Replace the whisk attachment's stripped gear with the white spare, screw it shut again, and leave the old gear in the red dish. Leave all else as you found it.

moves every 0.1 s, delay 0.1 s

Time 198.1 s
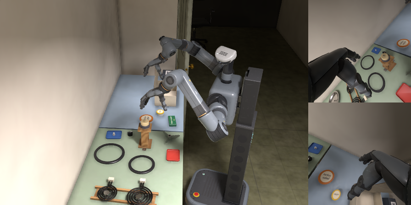C531 R498732715500600500407500538096t517487622i529606624m506607625r482607621e571708777 L499718599499600499593500462096t517513622i529394623m506393625r482393621e578735566

hold
B500500502
B500500509
B500500518
B500500528
L501500498 B500500537
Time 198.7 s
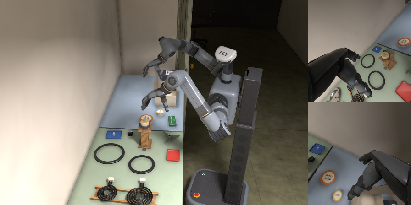C531 R497732711500600500406500534096t517487622i529606624m506607625r482607621e569708776 L502718595499600499594500465096t517513622i529394623m506393625r482393621e581735565

R500500498 B500500544
L501500499 B500500551
B500500557
B500500563
R501499499 L501500499 B500500568
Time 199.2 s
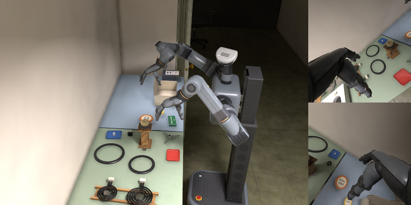C531 R494732686500600500401500516096t517487622i529606624m506607625r482607621e554708764 L521718573500600499599500483096t517513622i529394623m506393625r482393621e602735559

B500500573
B500500576
B500500579
B500500582
B500500582
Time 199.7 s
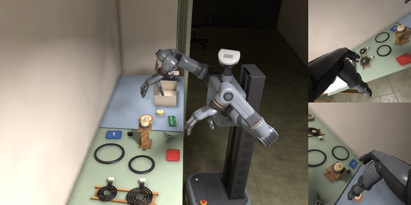C531 R498732649500600500401500487096t517487622i529606624m506607625r482607621e534708741 L557718548500600499599500512096t517513622i529394623m506393625r482393621e637736557

B500500581
R500500500 B500500581
B500500578
B500500574
L500499501 B500500571
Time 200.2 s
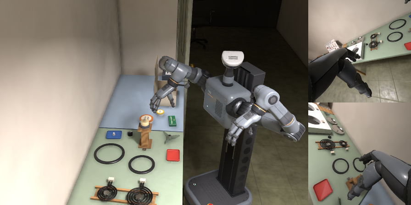C531 R514732612500600500409500458096t517487622i529606624m506607625r482607621e520708710 L600718533500600499591500541096t517513622i529394623m506393625r482393621e674736567

B500500565
B500500559
B500500552
R499500501 B500500546
L499500501 B500500537
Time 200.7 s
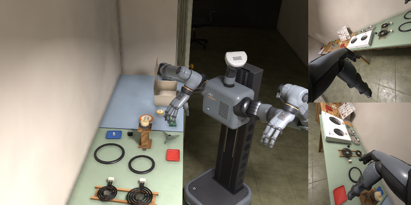C531 R533732588500600500421500438096t517487622i529606624m506607625r482607621e517708684 L635718532500600499579500561096t517513622i529394623m506393625r482393621e701736582

R499500501 B500500529
L498500500 B500500521
R499500501 B500500512
R498500502 L498499500
hold
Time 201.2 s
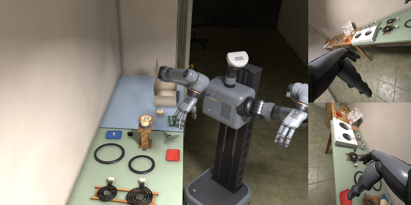C531 R542732581500600500427500432096t517487622i529606624m506607625r482607621e517708673 L648718533500600499574500568096t517513622i529394623m506393625r482393621e711736590

R499500501 L499500501
hold
hold
hold
R500498500 L500498500
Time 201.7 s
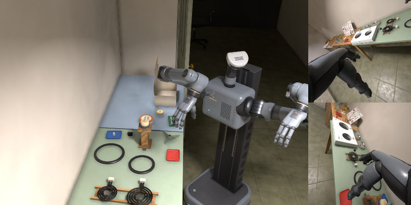C531 R541732582500600500427500432096t517487622i529606624m506607625r482607621e517708674 L647718533500600499574500568096t517513622i529394623m506393625r482393621e711735590

R499493501e500493500 L499493501e500493500
R500487501e500486500 L500487501e500486500
R500481501e500481500 L500481501e500481500
R500477500e501479500 L500477500e499479499
R500475500e501478499 L500475500e498478498
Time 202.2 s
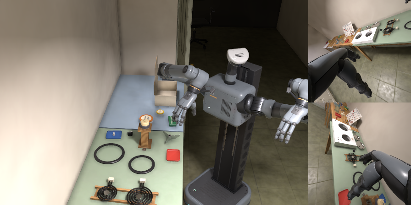C531 R541725582500600500427500432096t517487622i529606624m506607625r482607621e517703674 L647711533500600499574500568096t517513622i529394623m506393625r482393621e710730590

R500477500e501479499 L500477500e499478499
R500479500e500480500 L500479500e500479500
R500480500e500480500 L500480500e500480500
R500480500e500480500 L500480500e500480500
R500481500e500480500 L500481500e501481501
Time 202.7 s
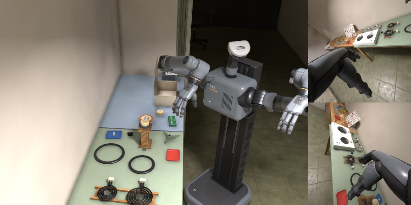C531 R541712582500600500427500432096t517487622i529606623m506607625r482607621e517691674 L647699533500600499574500568096t517513622i529394623m506393625r482393621e710718589

R500481501e500480500 L500481501e500481500
R500480501e500480500 L500480501e500481500
R500480500e500480500 L500480500e500480500
R500480500e500480500 L500479500e500479500
R500481500e500481500 L500481500e500480500
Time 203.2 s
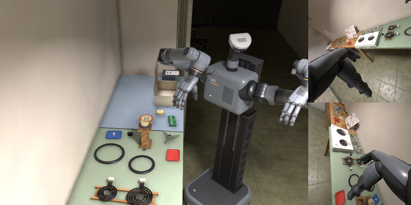C531 R541701582500600500427500432096t517487622i529606624m506607625r482607621e517680674 L647688533500600499574500568096t517513622i529394623m506393625r482393621e710707589

R500481500e500481500 L500482500e500481500
R500482500e500481500 L500482500e500481500
R500482501e499481500 L500481501e500481500
R500484501e498481500 L500483501e502482502
R500488500e498485500 L500489500e503486503
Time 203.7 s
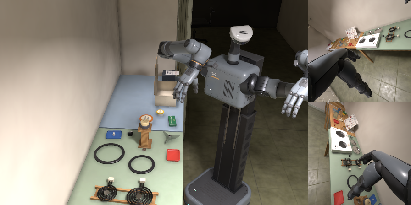C531 R541690582500600500427500432096t517487622i529606624m506607625r482607621e517667674 L647677533500600499574500568096t517513622i529394623m506393625r482393621e710695589

L500496500
hold
hold
hold
R500499501
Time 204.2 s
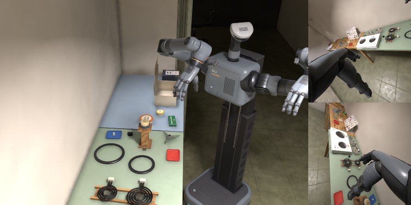C531 R541689581500600500427500432096t517487622i529606624m506607625r482607621e516665674 L647676533500600499574500568096t517513622i529394623m506393625r482393621e711693590

hold
Rr500499500
Rr502482501
Rr504452490
Rr505437462
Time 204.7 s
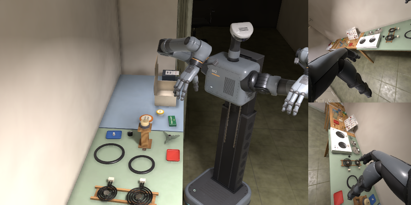C531 R541689582500600500427500432096t517487622i529606624m506607625r483597622e516665674 L647676533500600499574500568096t517513622i529394623m506393625r482393621e711693590

Rr503454450
Rr501480460
Rr500497479
Rr500499491
R499500501
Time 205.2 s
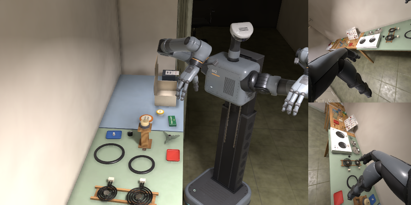C531 R541689582500600500427500432096t517487622i529606624m506607625r487540569e516665674 L647676533500600499574500568096t517513622i529394623m506393625r482393621e711693590

R495501505500505500500
R490504510500510500500
R484510516500517500500
R480517521500524500500e497497511
R478521523500529500500e502488512
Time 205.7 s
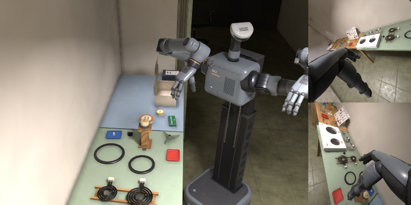C531 R536693587500600500414500448096t517487622i529606623m506607625r487540567e515665676 L647676533500600499574500568096t517513622i529394623m506393625r482393621e711693590

R477522523500533500500e506482511
R479522522501534500500e510480506
R479522521501535500500e512481502
R480521519500535500500e513484499
R481520518500534500500e513486496
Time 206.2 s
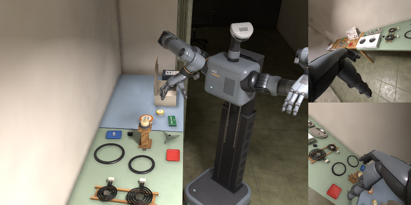C531 R522706600500600500401500516096t517487622i529606623m506607625r487540567e520655681 L647676533500600499574500568096t517513622i529394623m506393625r482393621e710693590

R482520518501534500500e513488494
R482519518500534500500e512490493
R482519518500534500500e511492492
R482519518500535500500e507498491
R482520517500535500500e498508492
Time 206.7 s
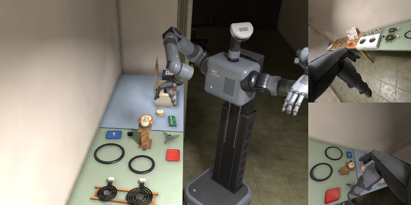C531 R512717610500600499432500574096t517487622i529606623m506607625r487540567e525651677 L647676533500600499574500568096t517513622i529394623m506393625r482393621e710693590

R482520517501534500500e490515495
R482521518501534500500e487517497
R482522518500534500500e486517500
R482521518500534500500e485517503
R482521519500535500500e484518506
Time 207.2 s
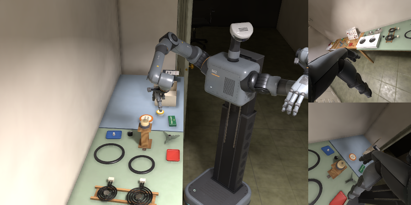C531 R502729619500600500492500600096t517487622i529606623m506607625r487540567e519660677 L647676533500600499574500568096t517513622i529394623m506393625r482393621e710693590

R481523519500534500500e484519509
R480524519500534500500e482521513
R480525520500534499500e481522516
R480526521500533499500
R481526520500530500500
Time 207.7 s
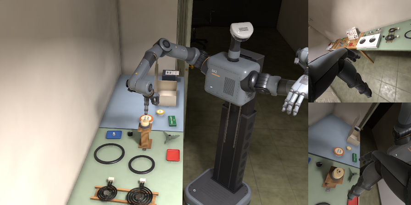C531 R493741629500600500549499587096t517487622i529606623m506607625r487540567e511669682 L647676533500600499574500568096t517513622i529394623m506393625r482393621e711693590

R483524518500526501500
R486522514500521501500
R489520510499516500500
R494516506499509500500
R498512502
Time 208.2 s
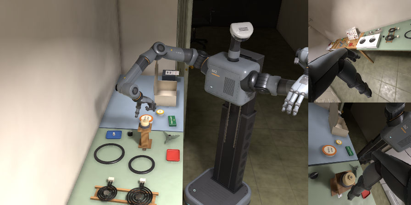C531 R485754637500600500581500559096t517487622i529606623m506607625r487540567e504678690 L647676533500600499574500568096t517513622i529394623m506393625r482393621e711693590

R500506500
R501502500
R501500500
hold
hold
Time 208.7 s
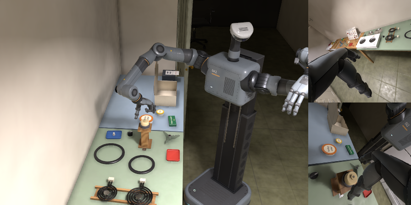C531 R485756637500600500580500559096t517487622i529606623m506607625r487540567e504679690 L647676533500600499574500568096t517513622i529394623m506393625r482393621e711693590

R500508500t500505501i500496501m500495500
R500516499t500510502i499490501m500489500
R500523498t500513502i499489501m500488500
R500526498t500512501i499490500m500489500
R501525499t500512503i500495501m500496500r500500499
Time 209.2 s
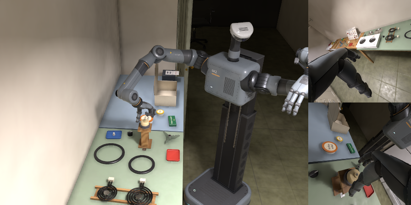C531 R485763636500600500580500559083t517497624i528595625m506596625r487540567e504682689 L647676533500600499574500568096t517513622i529394623m506393625r482393621e711693590

R501523500t500494500i500499500r500501500
R500516500t500497499i500499500m500498500
R500511500t500499499i500501500m500499500
Rt500518502i499490501m500487499r500500498
R500502500t500497499i500499500m500499500r500499500
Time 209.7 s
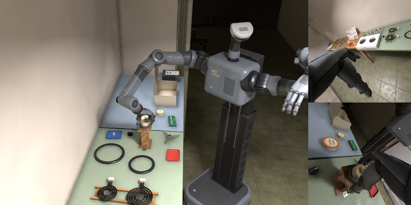C531 R485773636500600500580500560071t517503625i528591625m506590625r487541566e503688686 L647676533500600499574500568096t517513622i529394623m506393625r482393621e711693590

Rt500498498e501498497
Rt500491497r500500501
Rt500498499
Rt500511501i500494500m500494500r500500499
R500500501t500502500i500500499m500501500r500500501
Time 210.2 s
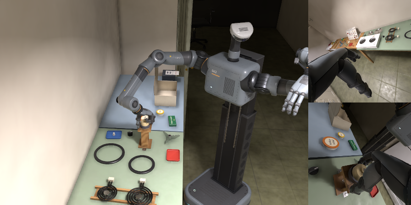C531 R485773636500600500580500559074t517500624i528591625m506591625r487540567e503688686 L647676533500600499574500568096t517513622i529394623m506393625r482393621e710693590

Ri500501500m500501500r500500501
Rt500498499i500499500m500497500r500500501
Rt500503500i499495500
Rt500505500i500496500
Rt500505500i500496500m500495500
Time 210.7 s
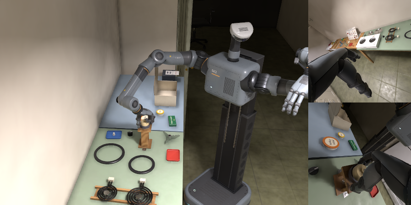C531 R485773636500600500580500560063t517506624i527586625m506585625r487540567e503688686 L647676533500600499574500568096t517513622i529394623m506393625r482393621e710693590

Rt500504500i500495500m500495500
Rt500504500m500495500
Rt500504500i500495500m500499500
Rt500501500i500499500
Rt501512499i500494499m500494498r500500498
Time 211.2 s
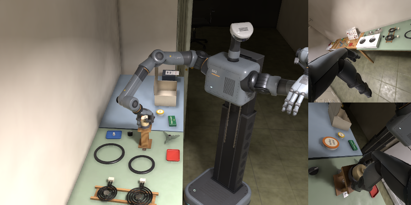C531 R485773636500600500580500560056t517510624i527582625m506582625r487540567e503688686 L647676533500600499574500568096t517513622i529394623m506393625r482393621e710693590

Rt501524497i499489499m500487497r500500497
R500500500500498500500t502533494i499484498m500483496
R500499500500489500500i499484498r500500497
R500499500500477500500t502533493i499482498m500482496r500500497
R500500500500465500500t501533492i499482497r500500497
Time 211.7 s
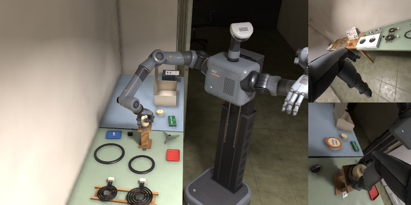C531 R485773636500600499569500572052t518512624i527581625m506580624r487540563e504687684 L647676533500600499574500568096t517513622i529394623m506393625r482393621e710693590

R500500500500456500500r500500497
R500500501501452500500r500500497
R500499501501451500500e504485500
R500499500500452500500r500501497
R500499500500452500500
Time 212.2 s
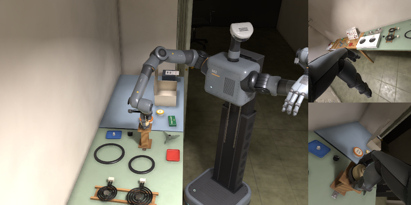C531 R485773636501600500487500599052t516512623i527580625m506580625r487540559e507679682 L647676533500600499574500568096t517513622i529394623m506393625r482393621e710693590

R501499501500453501500
R501500501500452501500r500501499e500484519
R500499501500453500500
R500499501500453500500
R500499501500452500500
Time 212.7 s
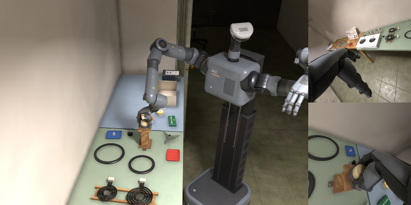C531 R485773636500600500414500551052t516512623i527580625m506580625r487542557e507670693 L647676533500600499574500568096t517513622i529394623m506393625r482393621e710693590

R500499501500452500500e497496540
R500499501500453500500
R499500501500453500500e497508550
R499500502500453500500
R499499502499454500500e504510547
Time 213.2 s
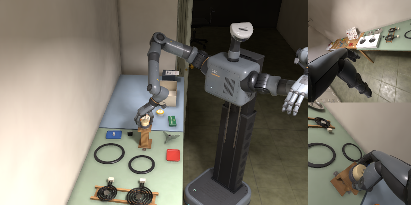C531 R485773636500600501404500471052t516512623i527580625m506580625r487542557e506670711 L647676533500600499574500568096t517513622i529394623m506393625r482393621e710693590

R499500502499462500500
R499500502500472500500e503510525
R498499502500485500500
hold
hold
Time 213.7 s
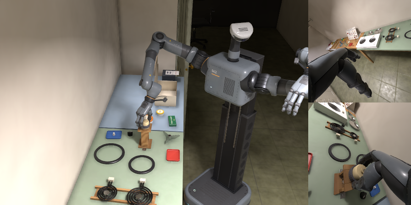C531 R485773636499600500434500425052t516512623i527580625m506580625r487542557e507674727 L647676533500600499574500568096t517513622i529394623m506393625r482393621e710693590

Rt504533492r500501499
Rt503526496i499487499m500486497
Rt501509499i500496499m500495499r500501500
Rt500499500i500501500m500501500r500499501
R499500501t499499500i500501500m500501500
